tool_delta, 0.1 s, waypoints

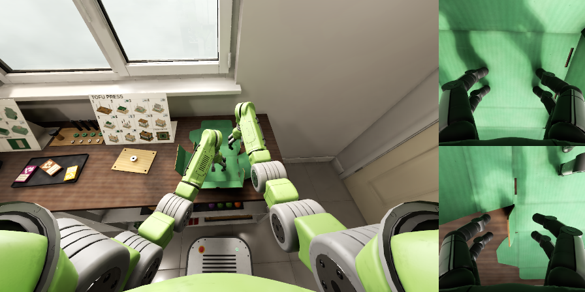R 115 707 516, 0 100 -1, -100 0 -1, 71, tips 19 -44 147, 18 43 145, -18 44 147, -18 -44 147. L -31 754 403, 0 100 1, -100 0 -3, 80, tips 19 48 147, 18 -48 146, -18 -48 146, -18 48 146. Base. Head 0 54. Camera 772, 0 81 59, 100 0 0

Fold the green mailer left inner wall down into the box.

R499500510500499499501t500500500i500501502m500500500r500499501 L503502514500501501498t500499500i500502501m500501501r500492502 B500500500 E496499
